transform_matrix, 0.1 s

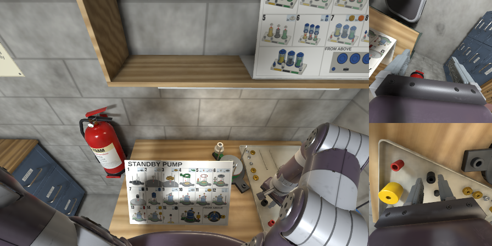R 313 -363 52, 0 0 -100, 82 57 0, 36. L 136 387 216, 0 -1 -100, -30 95 -1, 94. Base. Camera 23 1 805, 72 1 -69, 1 -100 0
right matrix: -0.566 0.825 0.004 0.313 0.825 0.566 -0.003 -0.363 -0.005 0.002 -1.000 0.052; gripper: 0.036
left matrix: -0.955 -0.298 0.000 0.136 -0.298 0.955 -0.007 0.387 0.003 -0.007 -1.000 0.216; gripper: 0.094
base: 0.000 0.000 0.000

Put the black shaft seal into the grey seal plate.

right matrix: -0.561 0.828 0.006 0.313 0.828 0.561 -0.004 -0.363 -0.007 0.003 -1.000 0.038
left matrix: -0.955 -0.298 -0.001 0.136 -0.298 0.955 -0.007 0.387 0.003 -0.006 -1.000 0.216
